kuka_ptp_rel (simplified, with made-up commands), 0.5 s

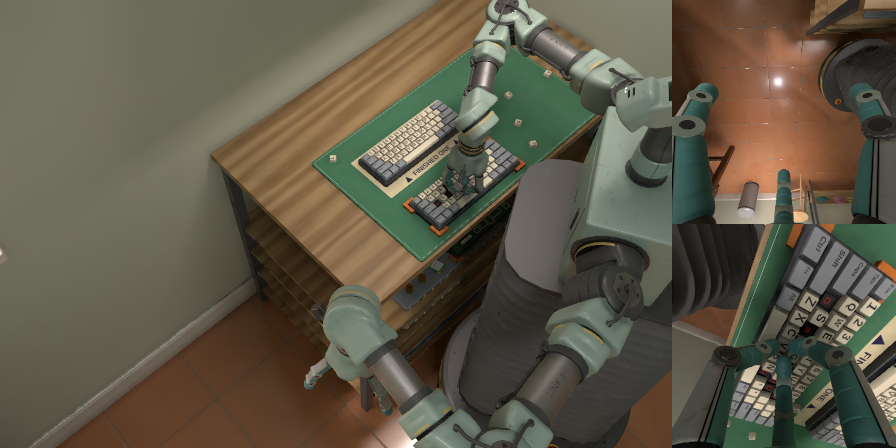R joints 85 42 -102 136 -134 98 -83, 335 -163 51, -1 0 -100, 85 -52 0, 11, tips 0 -14 146, 12 7 146, -11 6 145. L joints 119 74 -104 107 -123 126 -101, 404 433 244, 0 0 -100, 0 -100 0, 142, tips 0 82 147, 71 -41 147, -71 -41 147. Torso joints 342. Base. Camera 258 825 1386, 21 -50 -84, -94 -34 -4

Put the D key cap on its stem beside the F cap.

R: PTP_REL {A1 -3.22, A2 7.79, A3 6.39, A4 -0.09, A5 -0.50, A6 4.40, A7 25.23}
R: GRIP(28.1)
R: SET_thumb({thumb_x 0.0, thumb_y -0.9, thumb_z -0.2})
R: SET_index({index_x 0.3, index_y 0.5, index_z -0.5})
L: PTP_REL {A1 -0.03, A2 0.10, A3 -0.01, A4 0.05, A5 -0.01, A6 -0.06, A7 -0.02}
